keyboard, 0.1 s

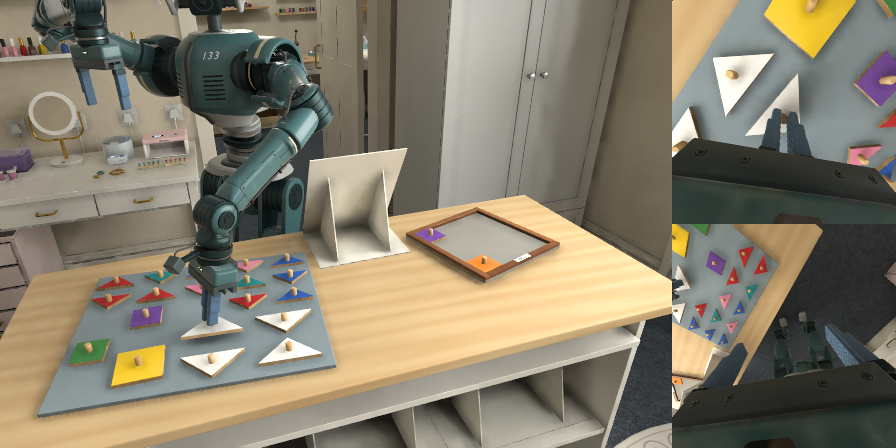R -518 208 1068, 0 100 0, -86 0 51, 110. L -265 560 740, -17 98 -13, -63 0 77, 10. Base. Camera 613, -2 45 89, 100 4 0

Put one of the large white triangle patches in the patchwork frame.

L> r1 x10
